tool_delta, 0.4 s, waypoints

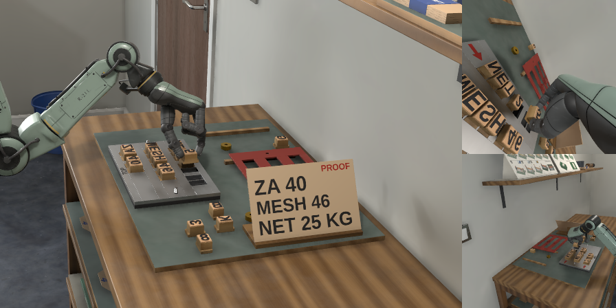R -60 729 1639, 21 86 -46, 94 -4 34, 13, tips 20 33 148, 20 77 150, 8 54 76, -14 52 68. Base. Camera 819, 2 41 91, 100 -5 0

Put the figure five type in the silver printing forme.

R515506499501500503487t501505499i501495498m500500500r500500500 B500500500
